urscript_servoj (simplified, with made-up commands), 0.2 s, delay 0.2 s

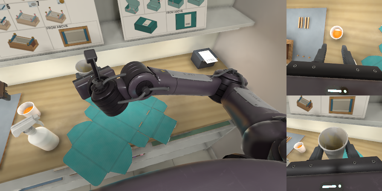R joints 61 26 -69 124 -40 -77 -75, 507 65 315, 88 31 -36, 33 -94 0, 53. L joints 126 67 -122 110 -77 -15 -53, 532 385 258, 43 25 -87, 2 -96 -26, 39. Torso joints 812. Base. Head -16 54. Camera 127 -21 654, 56 -16 -81, -28 -96 0
right: servoj([1.0601, 0.4514, -1.2005, 2.1697, -0.6947, -1.3504, -1.3163])
right: rq_move(133)
left: servoj([2.1951, 1.1722, -2.1207, 1.9241, -1.3437, -0.2588, -0.9190])
left: rq_move(165)
set_torso([0.812])
set_base([0.000, 0.000, 0.0000])
set_head([-0.2802, 0.9387])

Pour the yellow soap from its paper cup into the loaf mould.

right: servoj([1.0594, 0.4468, -1.2006, 2.1676, -0.6955, -1.3539, -1.3174])
right: rq_move(135)
left: servoj([2.1955, 1.1762, -2.1212, 1.9239, -1.3424, -0.2589, -0.9229])
set_base([0.002, -0.021, 0.0005])
